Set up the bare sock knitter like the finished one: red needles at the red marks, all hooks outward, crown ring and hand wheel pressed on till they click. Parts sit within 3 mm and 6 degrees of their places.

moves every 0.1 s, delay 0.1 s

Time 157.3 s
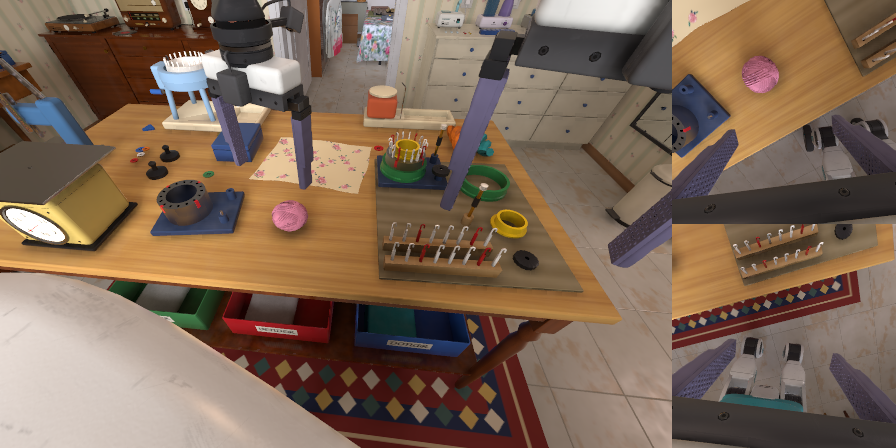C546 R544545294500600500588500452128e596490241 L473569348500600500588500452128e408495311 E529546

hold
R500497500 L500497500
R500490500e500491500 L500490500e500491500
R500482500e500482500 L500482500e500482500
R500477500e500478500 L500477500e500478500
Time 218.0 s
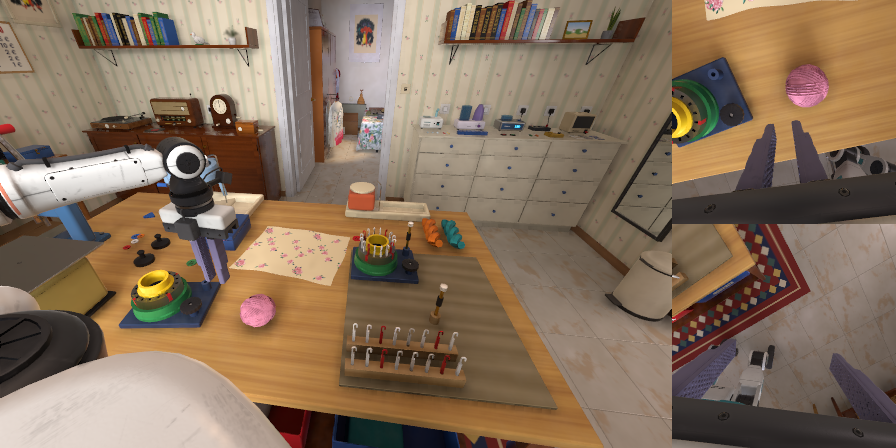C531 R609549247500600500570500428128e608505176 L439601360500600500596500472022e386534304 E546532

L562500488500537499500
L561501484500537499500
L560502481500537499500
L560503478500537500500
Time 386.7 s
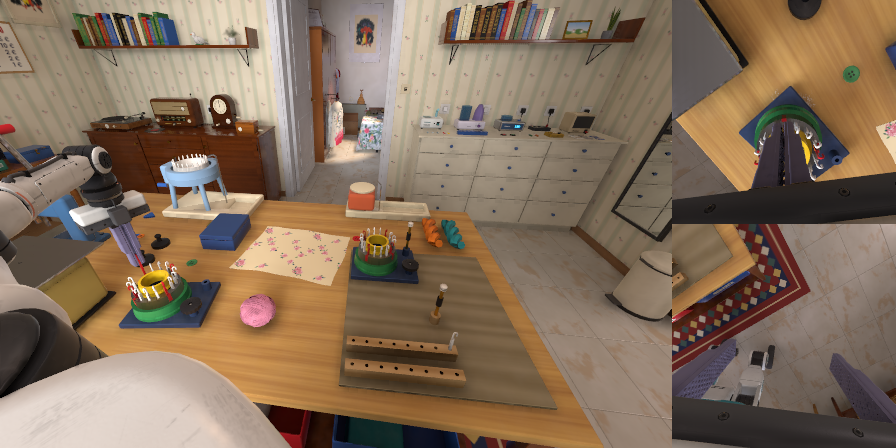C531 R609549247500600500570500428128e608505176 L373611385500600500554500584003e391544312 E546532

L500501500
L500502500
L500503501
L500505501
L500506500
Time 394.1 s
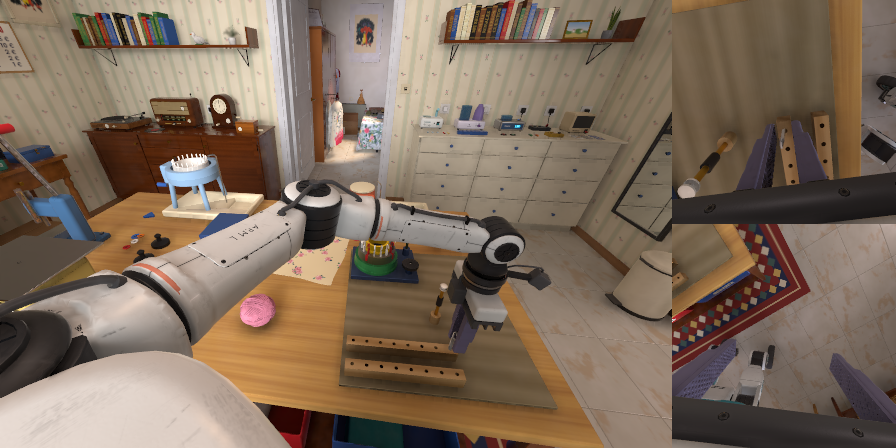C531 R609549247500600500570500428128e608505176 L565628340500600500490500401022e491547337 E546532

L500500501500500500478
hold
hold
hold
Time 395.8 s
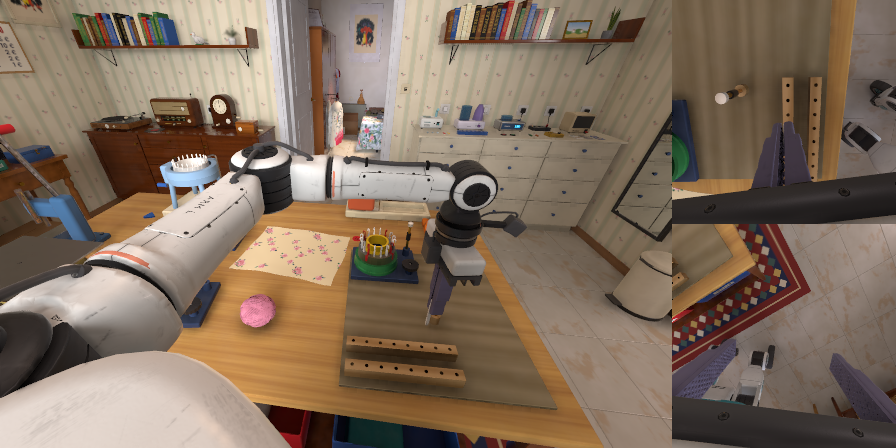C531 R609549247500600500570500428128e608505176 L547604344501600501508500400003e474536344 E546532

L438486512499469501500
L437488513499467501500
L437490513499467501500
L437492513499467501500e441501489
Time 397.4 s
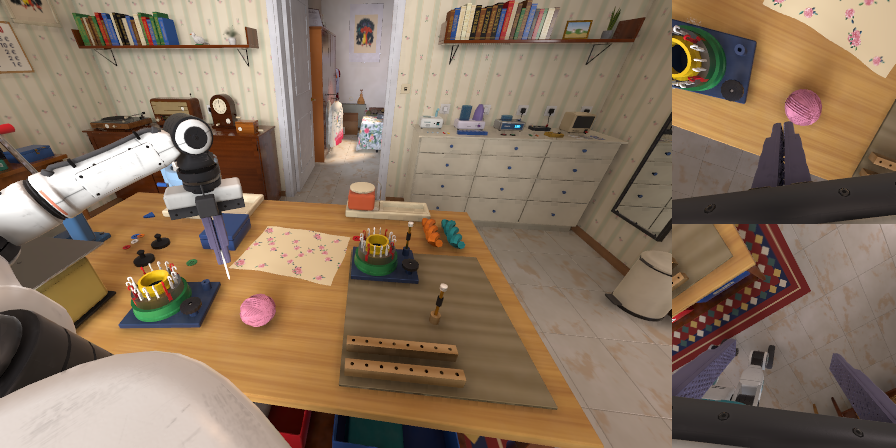C531 R609549247500600500570500428128e608505176 L436593367501600500589500545003e391545312 E546532

L437499514500468501500e488491480
L437500514501468501500
L437501514501468501500
L437502514501470501500
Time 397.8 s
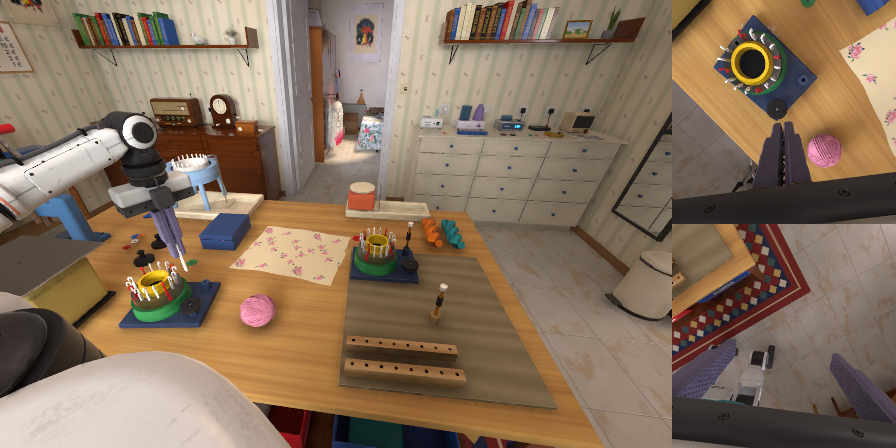C531 R609549247500600500570500428128e608505176 L408593372501600500557500582003e385543304 E546532

L438505514500473501500
L440511514500479501500
L444518514501485501500
L458526510501492501500
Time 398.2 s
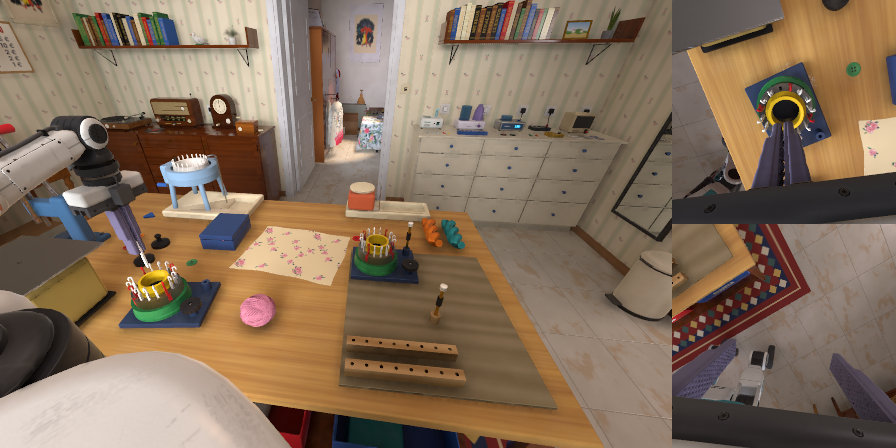C531 R609549247500600500570500428128e608505176 L381596378501600499523501597003e386541304 E546532

L475531507501497501500e504506505
L490528504e502509503
L498521502e500505500
L501512501
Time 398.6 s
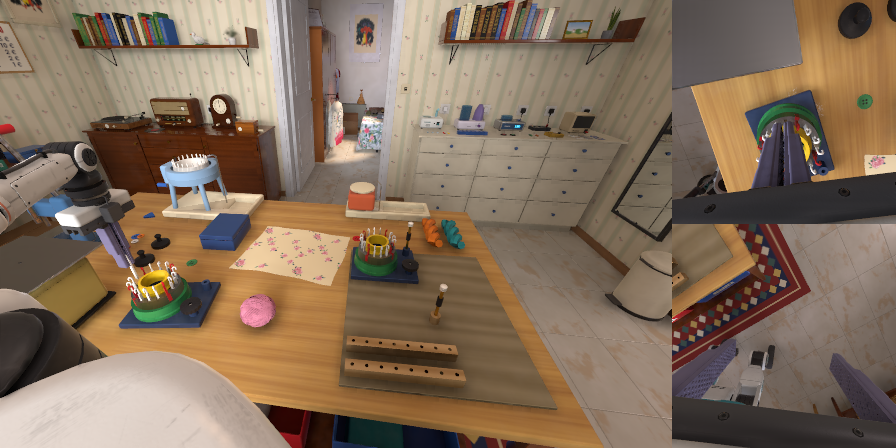C531 R609549248500600500570500428128e608506176 L371609380501600500517500599003e387544307 E546532

hold
hold
hold
L500500501
L500501501
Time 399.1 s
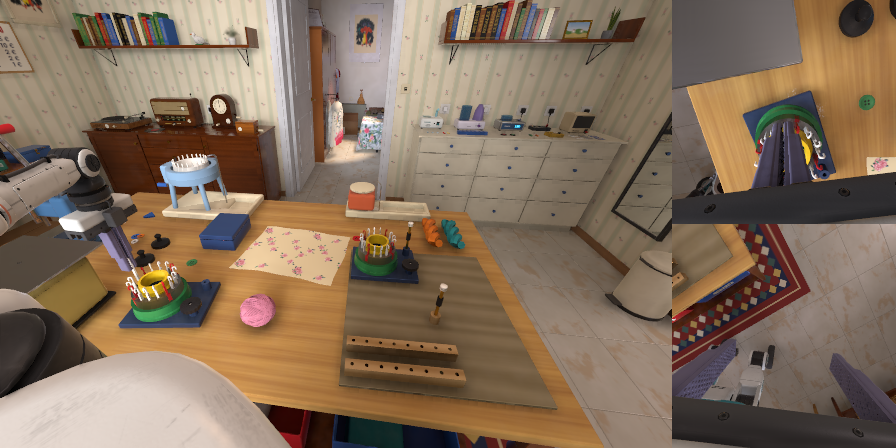C531 R609549247500600500570500428128e608505176 L371610380500600500517500598003e387544307 E546532

L500502500
L500504500
L500505500
L500505501
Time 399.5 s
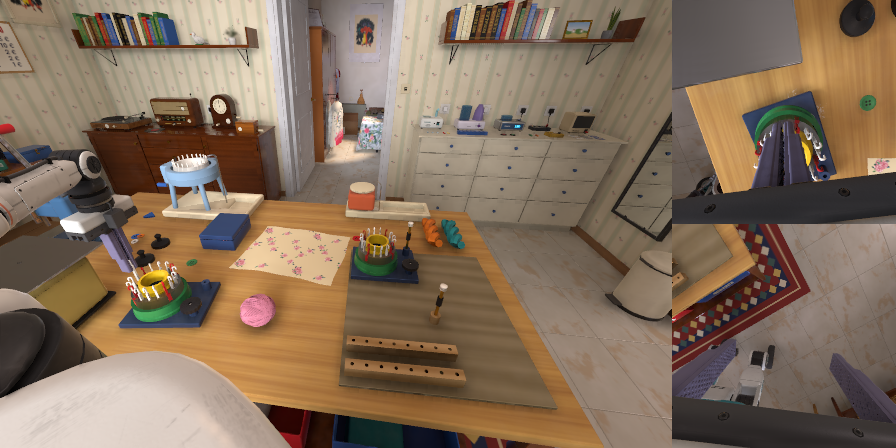C531 R609549247500600500570500428128e608505176 L371612380500600500518500598003e387544307 E546532

L500506500
L500506500
L500505500
L500505500
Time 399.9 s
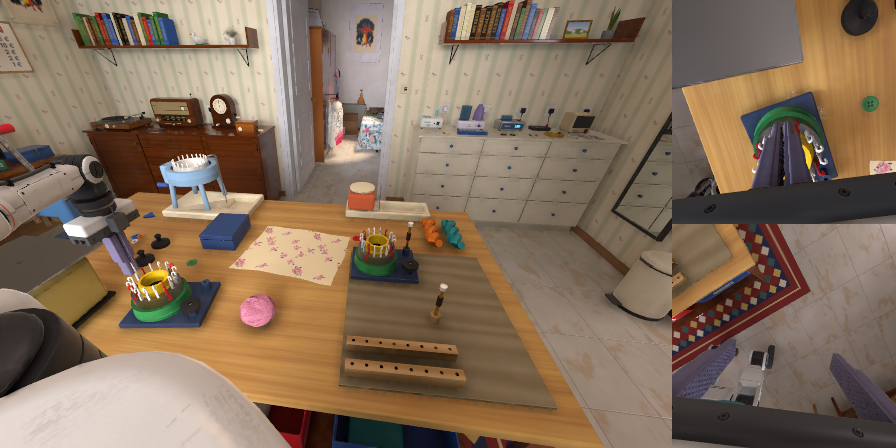C531 R609549247500600500570500428128e608505176 L371614380500600500518500598003e387544307 E546532

L500506500
L500506500
L500506500
L500505500
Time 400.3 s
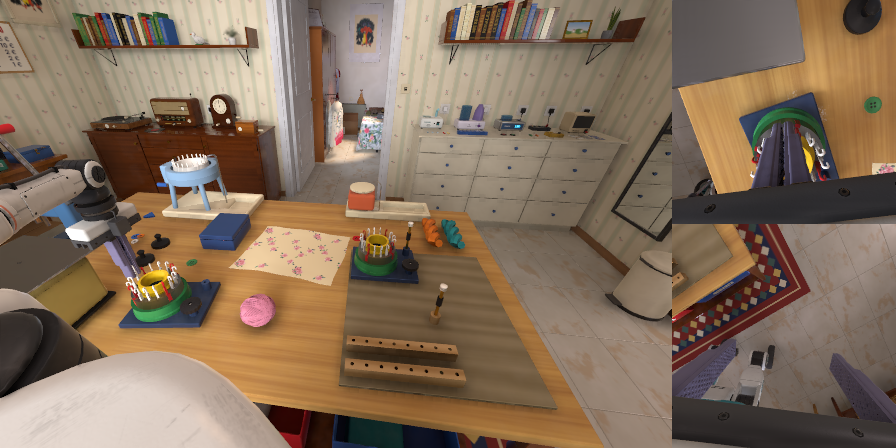C531 R609549247500600500570500428128e608505176 L371617380500600500518500598003e387545307 E546532

L500505500
L500506500
L500506500
L501505500
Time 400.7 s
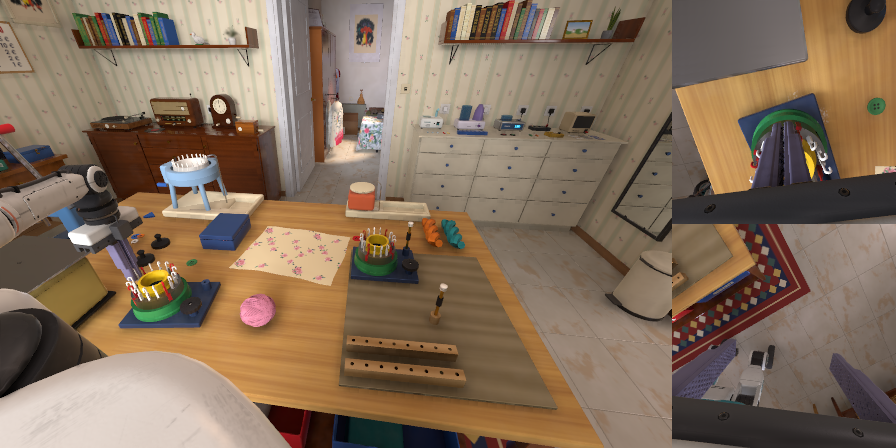C531 R609549247500600500570500428128e608505176 L371619380500600500518500598003e388545307 E546532

L500505500
L500506500
hold
L500501500
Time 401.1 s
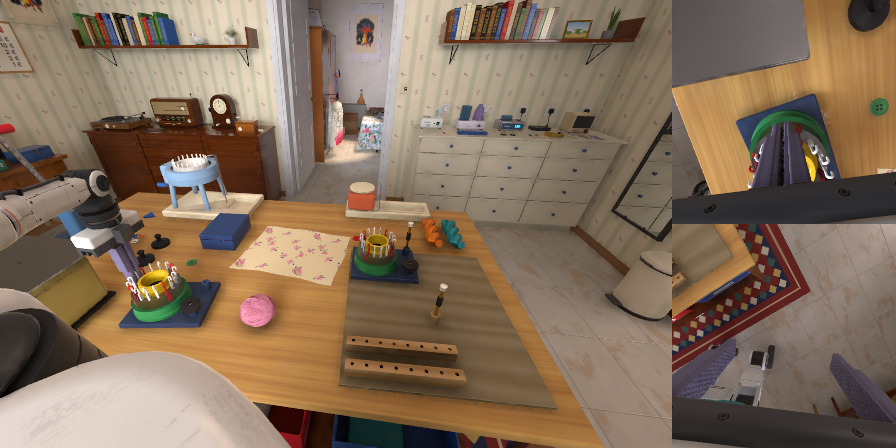C531 R609549247500600500570500428128e608505176 L371622380500600500518500598003e388545308 E546532

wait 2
L500500500500500500510
L500500500500500500505
L500498500
L500490500
L501480500
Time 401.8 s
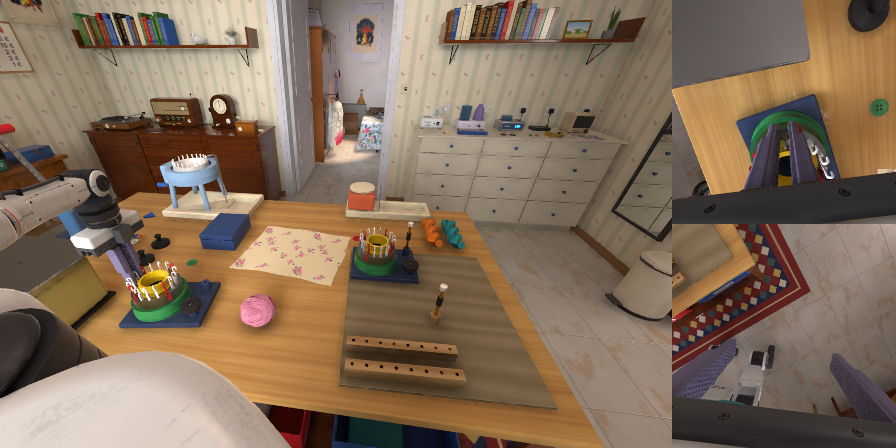C531 R609549247500600500570500428128e608505176 L371621380500600500518500598010e388545308 E546532

L502470500
L508465499
L524468498500501500500
L540474496500504501530
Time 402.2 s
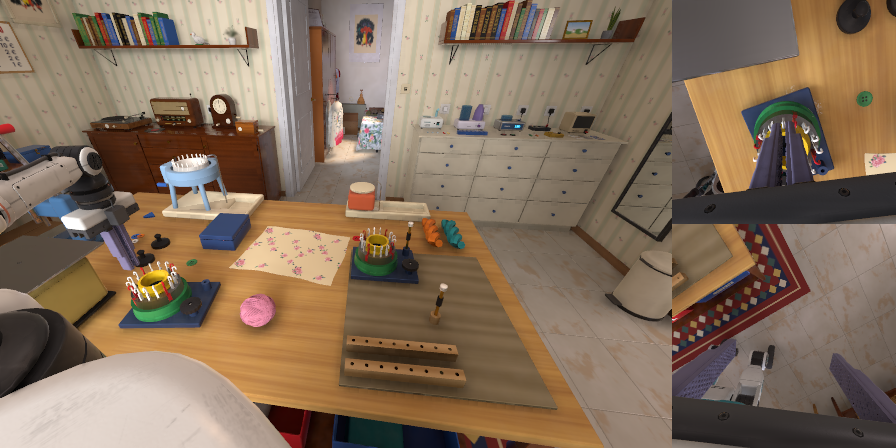C531 R609549247500600500570500428128e608505176 L374608380500600500518500598006e387543306 E546532

L553480495499507500500e498501495
L560485495499510500500e501503501
L563490495499513500500e503503505
L564493494499515499500
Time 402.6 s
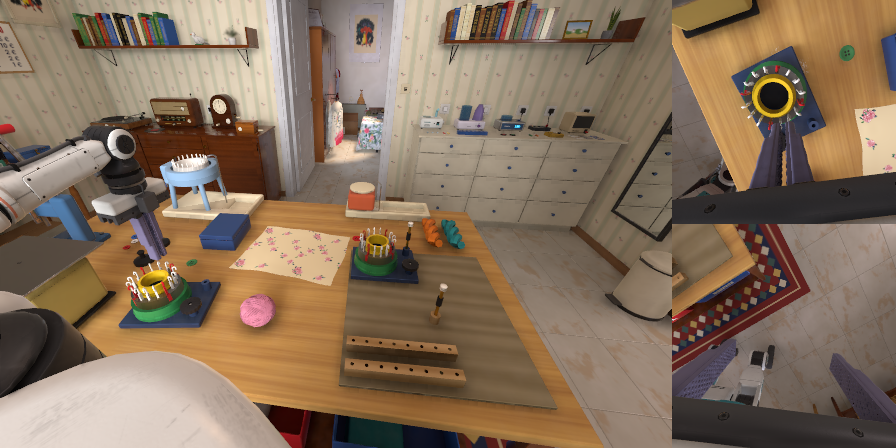C531 R609549248500600500570500428128e608505176 L397599378499600500530500595009e386543304 E546532

L565495494499516499500
L565496494500516499500
L564497494500516499500
L564497494499516499500
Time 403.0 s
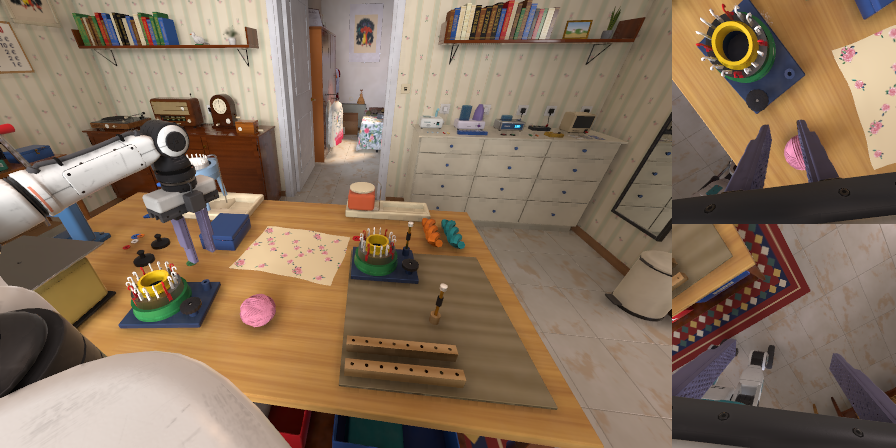C531 R609549247500600500570500428128e608505176 L425597376499600501552500586036e389542310 E546532

L564498495499516499500
L564499495500516499500
L564499494500516499500
L564499494500516499500
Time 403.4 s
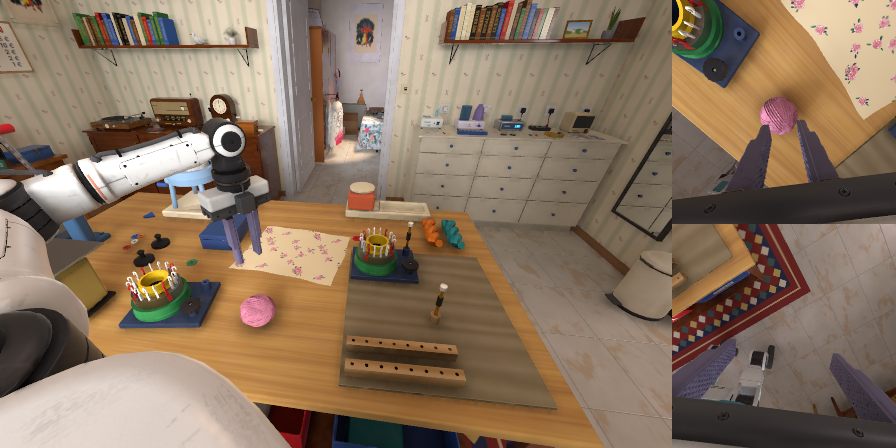C531 R609549247500600500570500428128e608505176 L454596373499600500571500570036e398541321 E546532

L564500495500516499500
L563501495500515499500
L563501495500515500500e544495526
L563500494500516500500e548492524
